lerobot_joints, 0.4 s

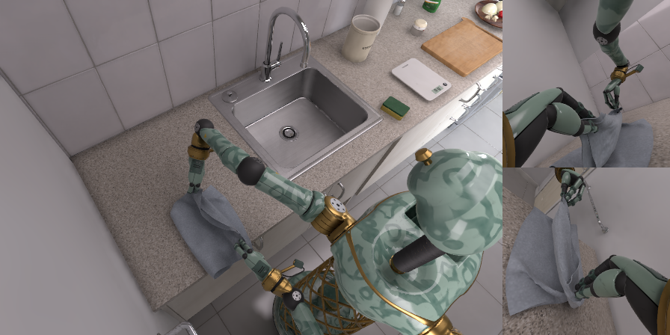R joints 123 51 -76 49 -97 103 38, 291 -521 985, 23 -5 -97, 67 73 12, 0, tips 12 35 106, 19 42 106, 3 41 106. L joints 61 -10 84 88 -41 24 -56, 274 -293 987, -3 -86 -51, -42 47 -78, 0, tips 12 -32 106, 18 -42 106, 3 -41 106. Torso joints 684. Camera 453 -81 1867, -35 -39 -85, -80 60 5
{"right_j1.pos": 122.8, "right_j2.pos": 51.1, "right_j3.pos": -75.5, "right_j4.pos": 48.9, "right_j5.pos": -96.6, "right_j6.pos": 103.5, "right_j7.pos": 37.7, "right_grip.pos": 0, "right_thumb_x.pos": 12.3, "right_thumb_y.pos": 34.6, "right_thumb_z.pos": 105.8, "right_index_x.pos": 19.0, "right_index_y.pos": 42.4, "right_index_z.pos": 105.6, "right_middle_x.pos": 3.2, "right_middle_y.pos": 40.8, "right_middle_z.pos": 105.7, "left_j1.pos": 61.0, "left_j2.pos": -10.4, "left_j3.pos": 84.2, "left_j4.pos": 87.6, "left_j5.pos": -40.7, "left_j6.pos": 23.6, "left_j7.pos": -56.3, "left_grip.pos": 0, "left_thumb_x.pos": 12.5, "left_thumb_y.pos": -32.2, "left_thumb_z.pos": 105.8, "left_index_x.pos": 18.4, "left_index_y.pos": -42.4, "left_index_z.pos": 105.6, "left_middle_x.pos": 3.3, "left_middle_y.pos": -41.4, "left_middle_z.pos": 105.7, "t1.pos": 684.5}

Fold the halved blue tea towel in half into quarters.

{"right_j1.pos": 125.2, "right_j2.pos": 50.9, "right_j3.pos": -75.4, "right_j4.pos": 44.2, "right_j5.pos": -94.0, "right_j6.pos": 102.7, "right_j7.pos": 48.6, "right_grip.pos": 1, "right_thumb_x.pos": 14.2, "right_thumb_y.pos": 52.2, "right_thumb_z.pos": 100.2, "right_index_x.pos": 16.6, "right_index_y.pos": 32.1, "right_index_z.pos": 101.9, "right_middle_x.pos": 4.0, "right_middle_y.pos": 36.1, "right_middle_z.pos": 103.5, "left_j1.pos": 66.4, "left_j2.pos": -10.0, "left_j3.pos": 88.2, "left_j4.pos": 85.3, "left_j5.pos": -27.4, "left_j6.pos": 21.0, "left_j7.pos": -48.8, "left_grip.pos": 0, "left_thumb_x.pos": 13.6, "left_thumb_y.pos": -49.5, "left_thumb_z.pos": 99.8, "left_index_x.pos": 17.0, "left_index_y.pos": -33.5, "left_index_z.pos": 102.2, "left_middle_x.pos": 3.9, "left_middle_y.pos": -37.3, "left_middle_z.pos": 103.9, "t1.pos": 684.5}
